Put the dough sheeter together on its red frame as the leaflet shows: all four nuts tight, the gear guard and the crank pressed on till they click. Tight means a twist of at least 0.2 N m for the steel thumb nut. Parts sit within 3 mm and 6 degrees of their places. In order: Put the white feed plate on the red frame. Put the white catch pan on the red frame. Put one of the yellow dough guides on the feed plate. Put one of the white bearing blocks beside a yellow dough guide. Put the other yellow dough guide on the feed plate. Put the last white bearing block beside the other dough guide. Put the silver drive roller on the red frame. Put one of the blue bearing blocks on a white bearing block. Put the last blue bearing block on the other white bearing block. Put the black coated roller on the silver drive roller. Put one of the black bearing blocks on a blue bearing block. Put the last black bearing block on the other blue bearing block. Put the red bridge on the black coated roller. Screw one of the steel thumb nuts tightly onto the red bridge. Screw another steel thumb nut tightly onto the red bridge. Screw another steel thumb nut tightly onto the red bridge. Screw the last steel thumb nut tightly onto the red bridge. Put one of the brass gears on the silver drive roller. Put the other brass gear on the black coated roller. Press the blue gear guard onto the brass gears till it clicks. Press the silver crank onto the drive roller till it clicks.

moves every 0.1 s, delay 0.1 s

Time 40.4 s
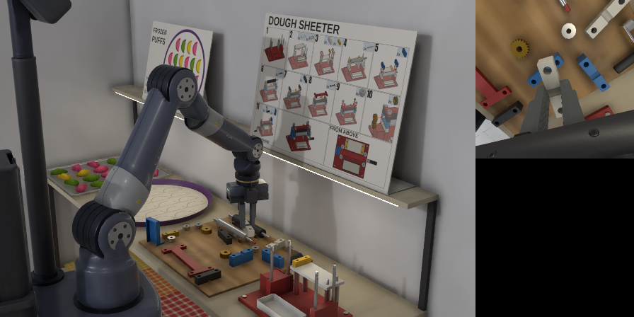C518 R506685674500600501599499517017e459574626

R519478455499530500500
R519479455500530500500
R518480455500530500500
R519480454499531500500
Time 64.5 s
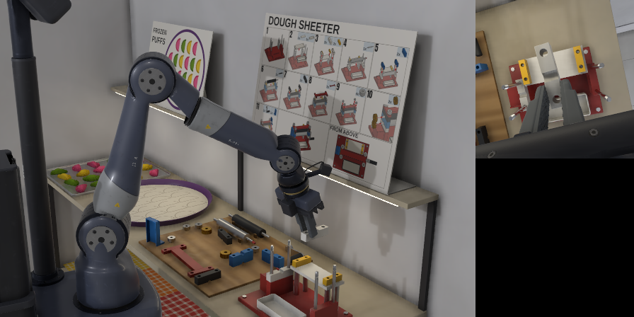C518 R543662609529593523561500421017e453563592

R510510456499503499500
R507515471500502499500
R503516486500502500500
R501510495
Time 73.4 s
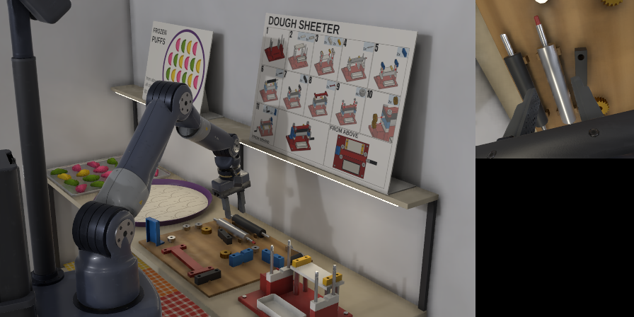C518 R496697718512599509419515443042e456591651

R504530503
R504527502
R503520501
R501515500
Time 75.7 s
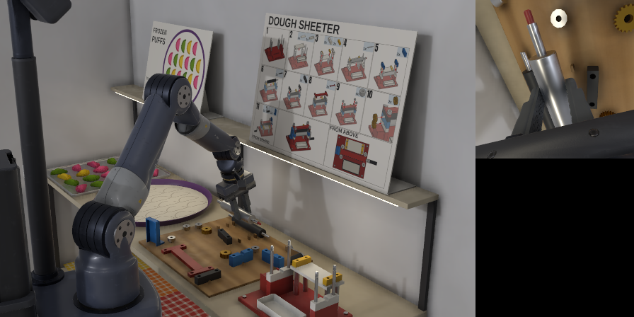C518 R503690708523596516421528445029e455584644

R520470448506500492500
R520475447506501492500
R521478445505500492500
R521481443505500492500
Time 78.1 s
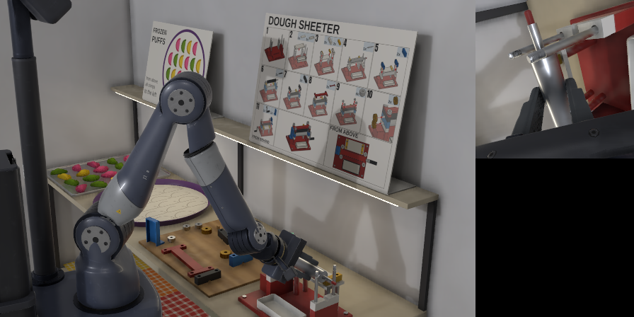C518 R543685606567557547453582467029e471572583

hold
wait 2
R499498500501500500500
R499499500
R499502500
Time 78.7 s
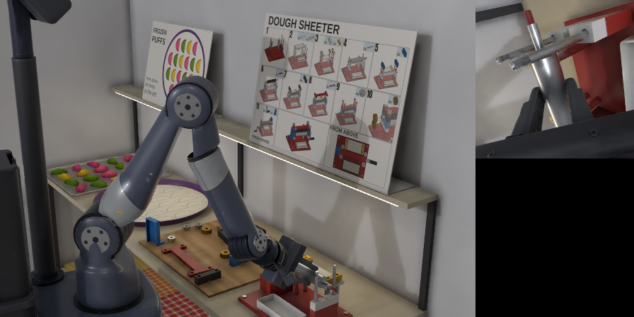C518 R543687606567557547453582467029e474575582

R499504501
R499505501
R499505500
R499504500
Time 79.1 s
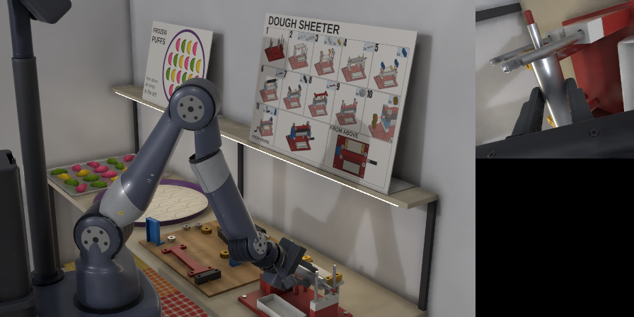C518 R543689607567558547453582467029e476576582

R499503500
R499504500
R499504500501500500500
R499504500
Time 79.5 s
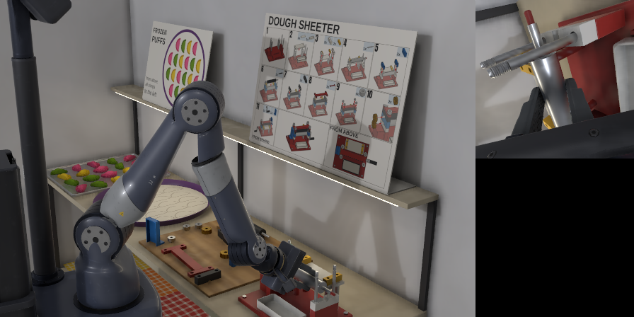C518 R543692607567557547453582467029e478577582

R499504499
R499504499
R499504500
R500504500
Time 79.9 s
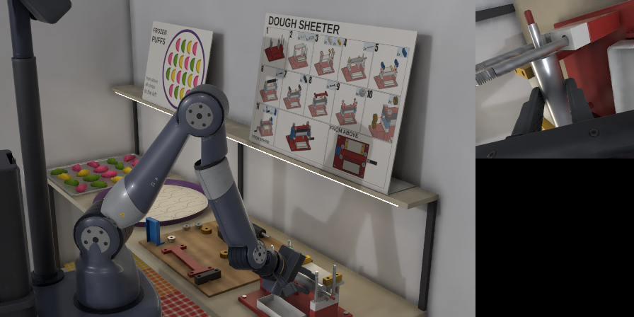C518 R543694607567557547453582467029e481580582

R500504500
R499504500
R499504500500500500510
R499502500500500500508
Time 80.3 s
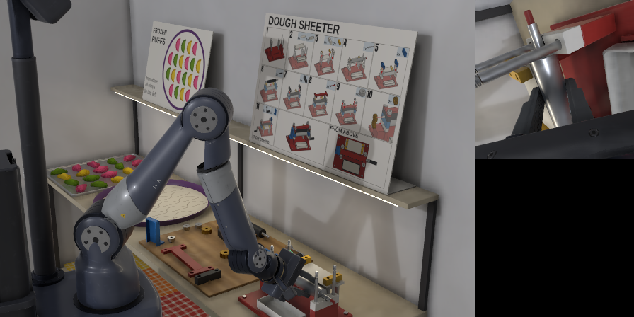C518 R543697607567557547453582467030e483581582

hold
hold
hold
hold
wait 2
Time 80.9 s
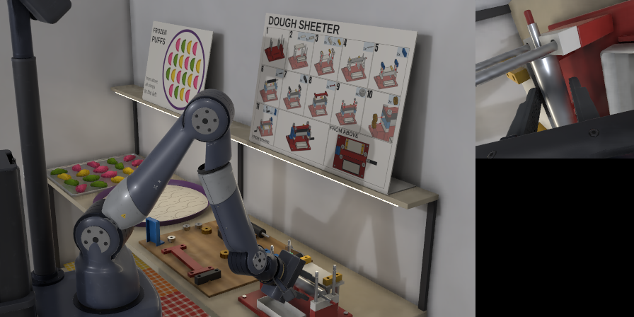C518 R543697607567557547453582467037e483582581

R499500501
hold
hold
hold
R492494495499500500500
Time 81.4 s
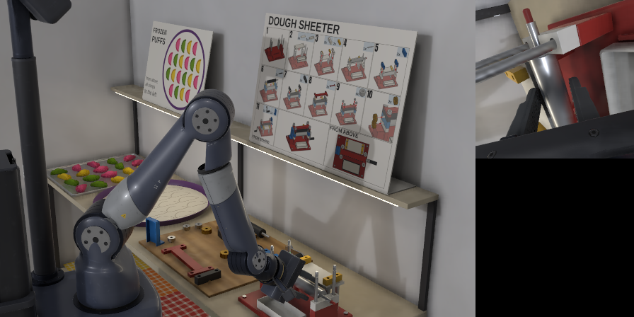C518 R543697607567557547453582467037e483582582

R483487492498500502500
R473480499495500506500
R468477512492499510510
R468479525491498512500
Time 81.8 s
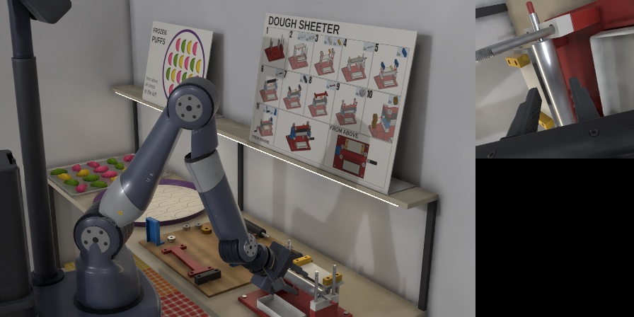C518 R533690608562566543447575461038e469571585

R472484532491499512500
R477487532491499511520
R484491526493499508500
R489494521495499506500
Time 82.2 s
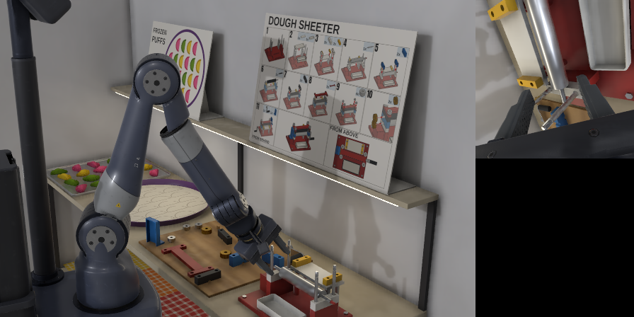C518 R523684619551578536438562452061e455564592

R490495520496499506500
R489495520497500506500
R489495521497500506519
R489496522496499506500
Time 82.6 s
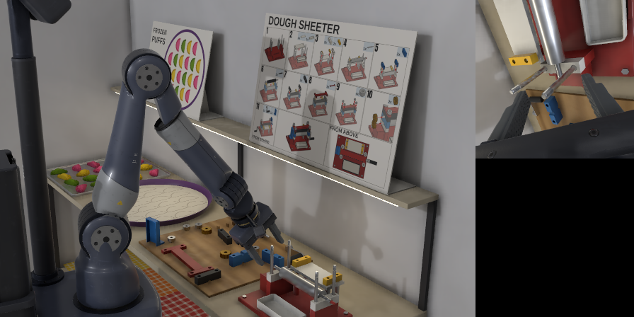C518 R519682629544584531433554449071e449562596

R489496524495499506500
R489496525495500506500
R489496525495500507509
R486497534494499509500
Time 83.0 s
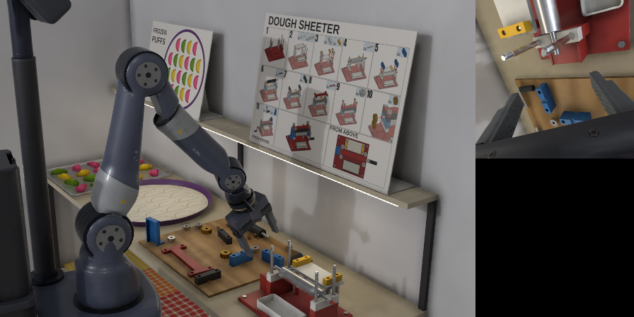C518 R514681639536590525429544444090e446562600

R481497547491499512500
R479501555490499514500
R479505557490499515500
R481512552490499515500
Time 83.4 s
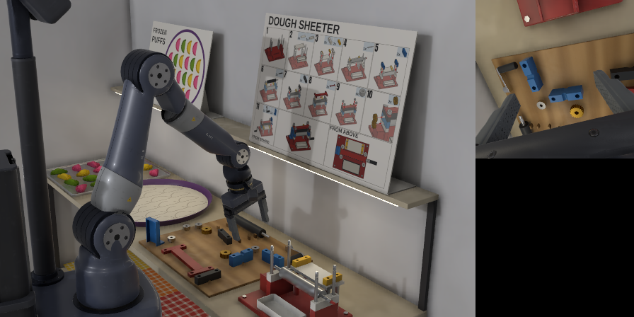C518 R505681663516598511424519438095e450566614

R484519544491498513500
R489523530494499510500
R494521514497500506500
R498513504
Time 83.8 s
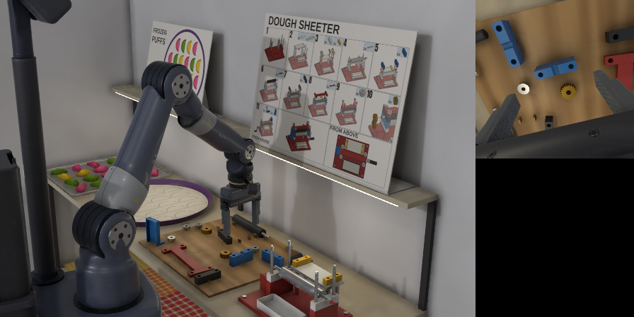C518 R500689677502600500423501436095e456574627

R499505500
hold
hold
hold
hold
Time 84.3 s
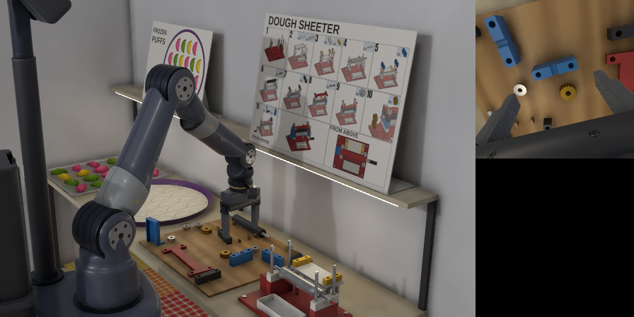C518 R500691678501600500423501436095e458576630

hold
R501499498
hold
hold
hold
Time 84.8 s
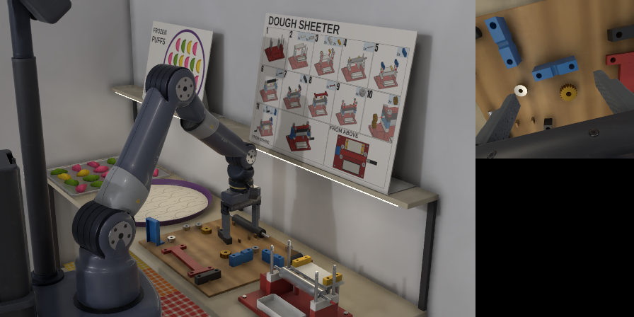C518 R500691677500600500423501436095e458576630

R500507499500500501497
R500517498
R500527498
R499531499
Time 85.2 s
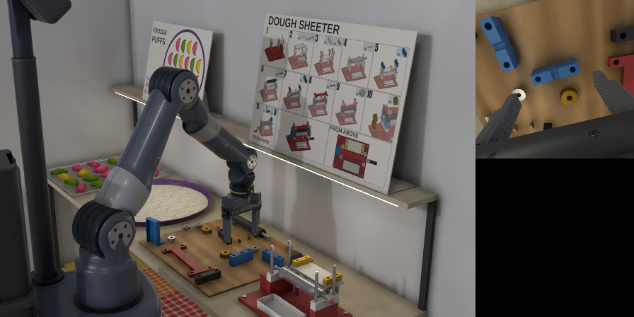C518 R500698677500600500423500436092e461579632

R499527499
R499521499
R499515499
R499511499
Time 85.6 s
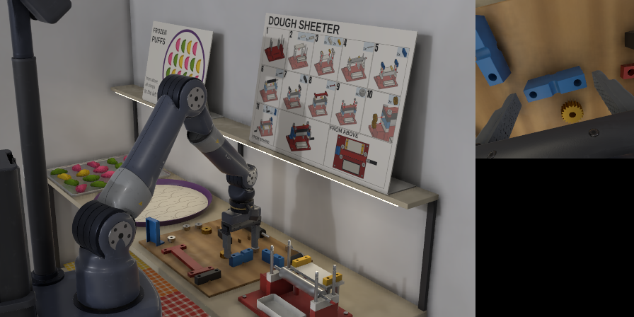C518 R500707677500600500423500436092e464583636

R500505499
R500502499
hold
R499499499500501500474
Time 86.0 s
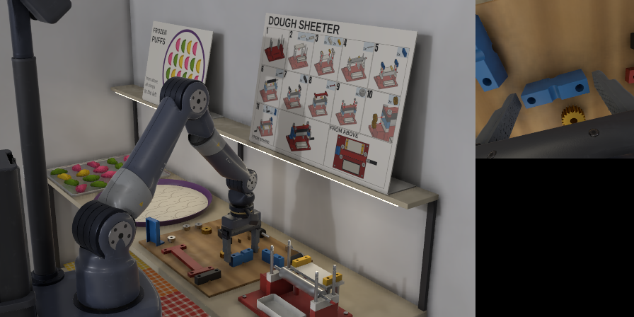C518 R500710677500600500423500436092e465585637

hold
hold
hold
hold
hold
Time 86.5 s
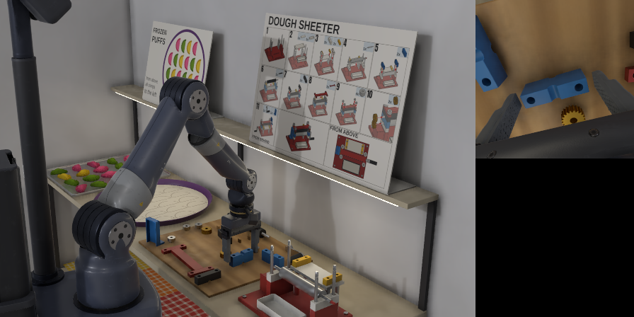C518 R500710677500600500423500436091e465585637

hold
hold
hold
hold
R501489497
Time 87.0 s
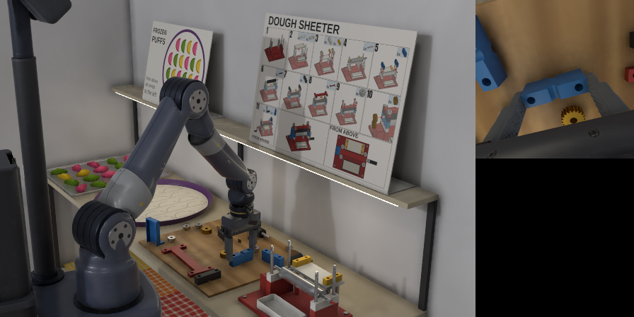C518 R500710677500600500423500436075e465585637

R503477494
R508466484500501500500
R513461473500502500500
R518459465
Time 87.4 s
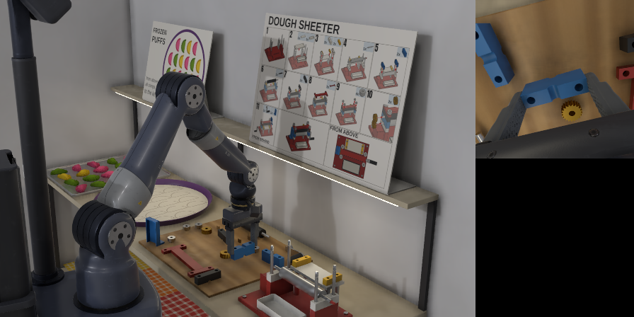C518 R502701674500600500423500437075e463580632

R521460460500502500500
R523462457500502500500
R523464455500502500500
R523466455499502500500
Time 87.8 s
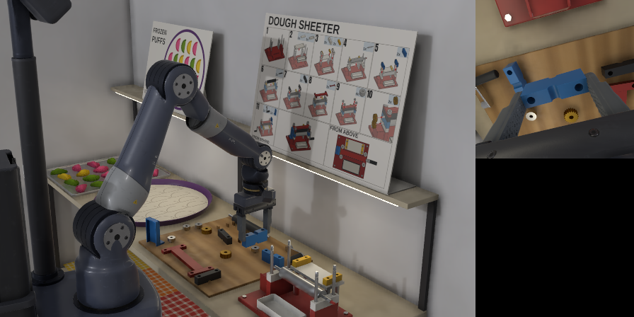C518 R512682656500600501421500439075e459570614

R524468456499502500500
R523472458499502500500
R519478463499502500500
R514485473
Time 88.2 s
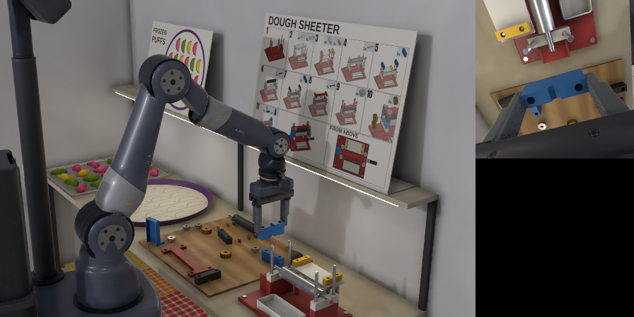C518 R521671639499600501419500441075e457567607

R510493482500501499500
R505497491
hold
hold
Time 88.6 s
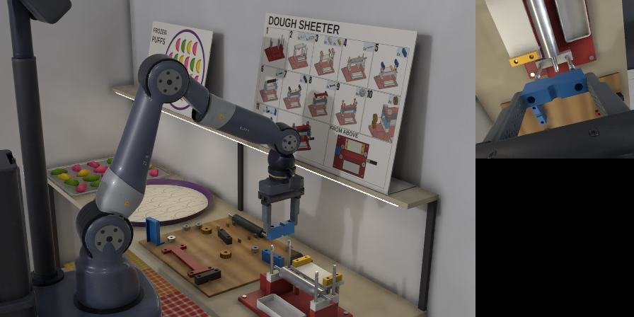C518 R525667631500600500418500443075e457566603

hold
hold
hold
R499500500
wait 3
R500501499
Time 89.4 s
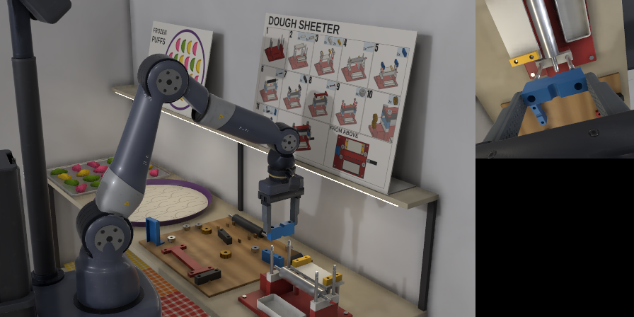C518 R525667631500600500418500443075e457566603

R500503499
R500505499
R499505499500500501500
R499505499
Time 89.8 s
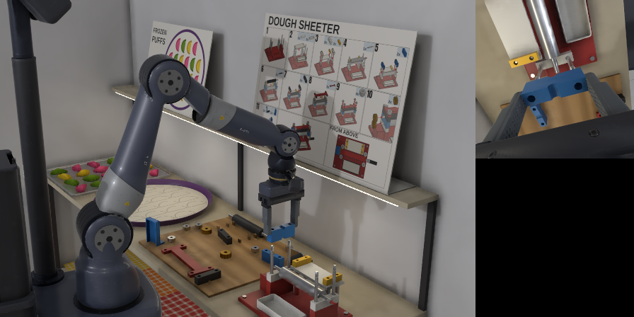C518 R525669631500600500418500443075e458566603

R500505499
R500505499
R500505499
R499505499
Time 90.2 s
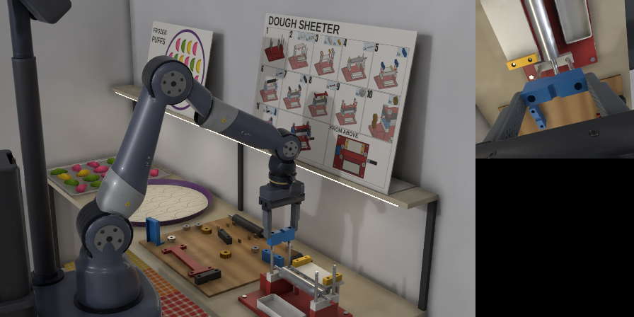C518 R525671631499600500418500443075e459567604

R499505499
R499505500
R500505500
R500505499
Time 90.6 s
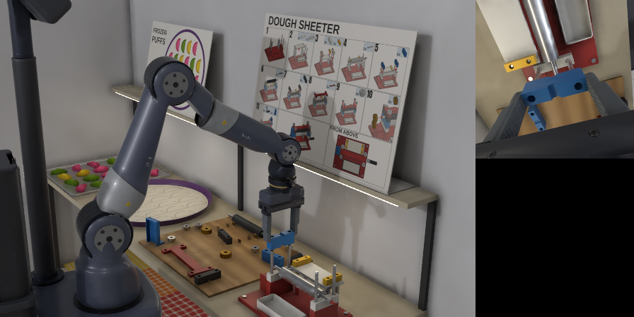C518 R525673631499600500418500443075e460568604

R499505499
R499504499
R500502500
hold
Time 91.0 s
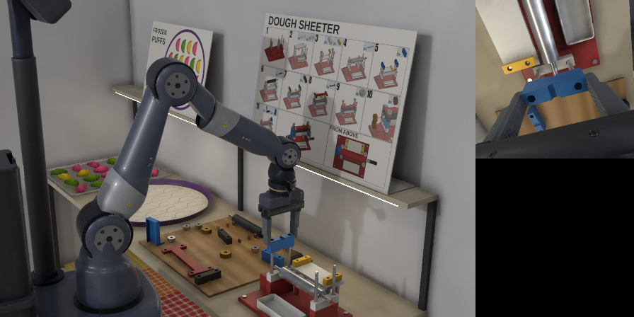C518 R525676631499600500418500443075e461568605

hold
R499500499
R499507499
R499515499
R499521499
